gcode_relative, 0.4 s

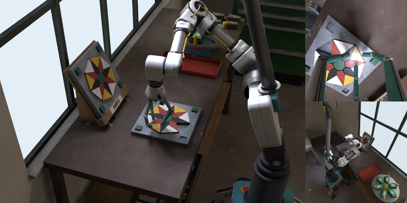R 535 39 854, -1 0 -100, 100 1 -1, 47, tips 0 -30 200, 26 15 200, -26 14 200. Base. Camera 278 1314 1974, 16 -77 -61, -98 -20 -1

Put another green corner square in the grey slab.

G91 G1 X35.8 Y-71.9 Z14.8 A-0.1 B-0.2 C-2.4 S47.3
